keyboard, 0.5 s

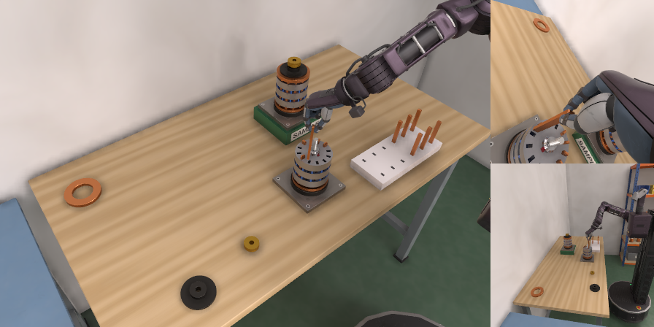R 164 640 738, -5 100 1, -90 -5 43, 0, tips 14 34 104, 16 47 105, 6 38 53, -8 36 47, -18 35 43. Base. Camera 891, 0 72 69, 100 0 0

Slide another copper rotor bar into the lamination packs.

> f5
